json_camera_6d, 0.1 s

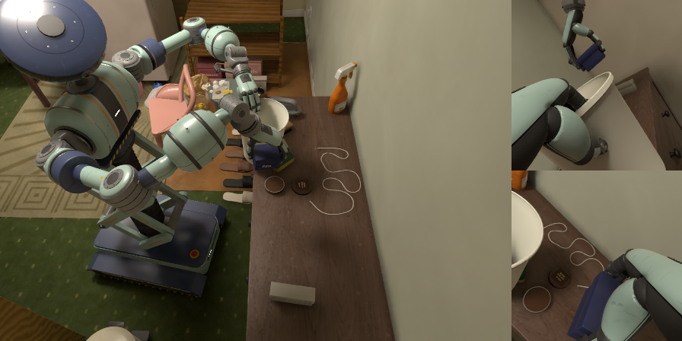R 24 -47 980, -12 63 77, 98 -7 20, 64, tips 15 9 124, 21 88 125, 4 88 125, -12 89 122. L -24 -209 1205, 16 88 45, -29 -39 88, 0, tips 15 -40 123, 22 -57 124, 4 -50 125, -13 -51 122. Camera 1043, -3 -60 -80
{"right": {"position": [0.024, -0.047, 0.980], "rotation": [-0.180, -0.776, 0.604, 0.977, -0.067, 0.204], "gripper": 0.064, "thumb": [0.015, 0.009, 0.124], "index": [0.021, 0.088, 0.125], "middle": [0.004, 0.088, 0.125], "ring": [-0.012, 0.089, 0.122]}, "left": {"position": [-0.024, -0.209, 1.205], "rotation": [-0.943, 0.272, -0.189, -0.288, -0.389, 0.875], "gripper": 0.000, "thumb": [0.015, -0.040, 0.123], "index": [0.022, -0.057, 0.124], "middle": [0.004, -0.050, 0.125], "ring": [-0.013, -0.051, 0.122]}}

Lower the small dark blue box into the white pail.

{"right": {"position": [0.021, -0.098, 0.995], "rotation": [-0.256, -0.759, 0.599, 0.957, -0.114, 0.266], "gripper": 0.050, "thumb": [0.014, 0.023, 0.123], "index": [0.020, 0.081, 0.126], "middle": [0.004, 0.084, 0.125], "ring": [-0.012, 0.087, 0.122]}, "left": {"position": [-0.025, -0.209, 1.204], "rotation": [-0.944, 0.273, -0.188, -0.286, -0.384, 0.878], "gripper": 0.000, "thumb": [0.012, -0.059, 0.115], "index": [0.020, -0.048, 0.121], "middle": [0.005, -0.040, 0.119], "ring": [-0.012, -0.048, 0.120]}}
